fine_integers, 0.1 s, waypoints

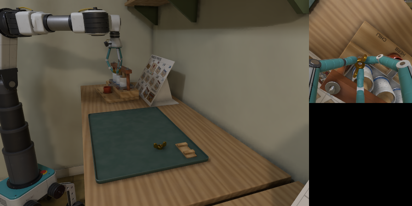R 434 -431 190, 0 0 -100, 53 85 0, 14, tips 0 -14 199, 10 6 198, -13 7 199. Base. Camera -637 -1220 426, 85 41 -32, 44 -90 1
43369,-43142,18963,-8572,-30185,5,1445,0,-1394,19877,1050,637,19845,-1287,702,19933,0,0,0

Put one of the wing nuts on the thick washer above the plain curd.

50276,-36722,21132,-5873,-30884,-78,79,0,24,19383,-440,-229,19188,543,-677,19045,53,35,-3
